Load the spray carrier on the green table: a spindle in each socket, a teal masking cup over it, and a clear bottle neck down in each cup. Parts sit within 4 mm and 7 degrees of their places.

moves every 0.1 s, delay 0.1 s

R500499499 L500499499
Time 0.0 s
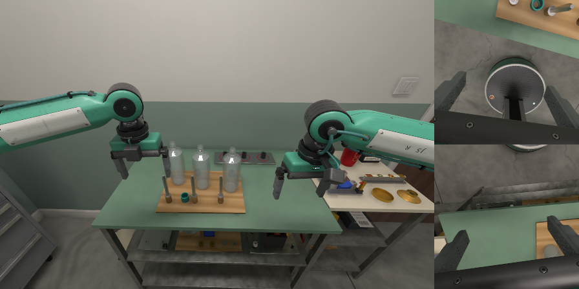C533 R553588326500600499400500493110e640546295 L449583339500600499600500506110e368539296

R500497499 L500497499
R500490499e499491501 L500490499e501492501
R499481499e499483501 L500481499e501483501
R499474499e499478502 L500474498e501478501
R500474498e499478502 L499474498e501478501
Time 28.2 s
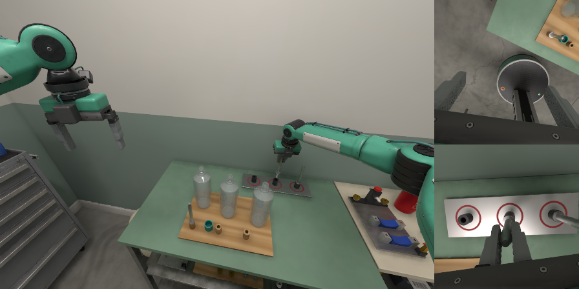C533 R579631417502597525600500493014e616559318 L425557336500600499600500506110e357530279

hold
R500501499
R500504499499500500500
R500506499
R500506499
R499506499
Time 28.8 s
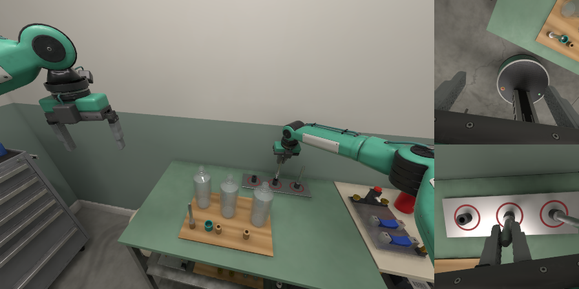C533 R580633417502597524600500493014e615560319 L425557336500600499600500506110e357530279

R499506498
R500508498
R500511498
R500513499
R500512499
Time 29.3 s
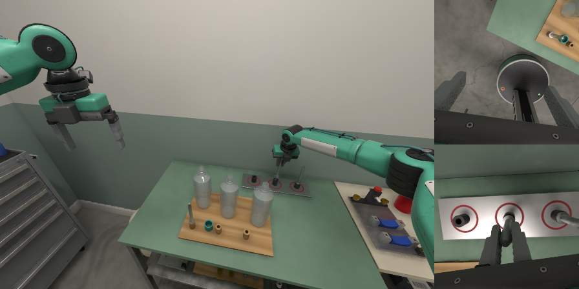C533 R579638417502597525600500493014e615562319 L425557336500600499600500506110e357530279

R500509498
R500506498
hold
hold
hold
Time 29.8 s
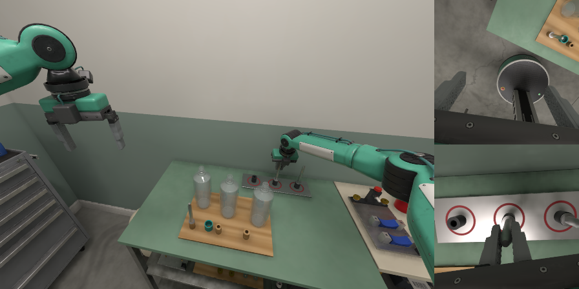C533 R579643417502597524600500493014e614565320 L425557336500600499600500506110e357530279

R500500498
R500502498
R500498499
hold
hold
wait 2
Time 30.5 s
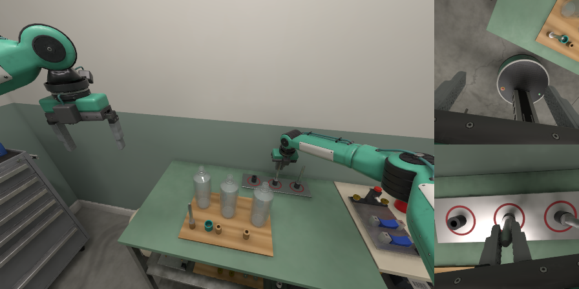C533 R579643417502597524600500493014e614565320 L425557336500600499600500506110e357530279

hold
R500499498500500500530
hold
hold
hold
hold
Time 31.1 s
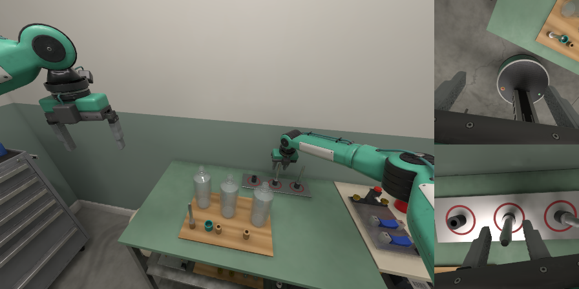C533 R579643417502597524600500493044e614565320 L425557336500600499600500506110e357530279

hold
R500498499
R500493499
R500485499
R499475498
R498466497
R490458494
